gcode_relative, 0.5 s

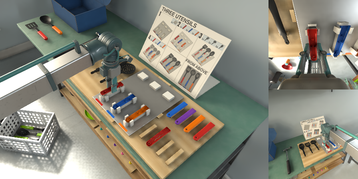R 803 12 72, -5 0 -100, 0 -100 0, 21. Base. Camera 433 -600 776, 44 54 -71, 77 -63 0

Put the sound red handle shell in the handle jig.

G91 G1 X1.6 Y0.0 Z-6.6 A0.0 B-1.3 C0.0 S0.0
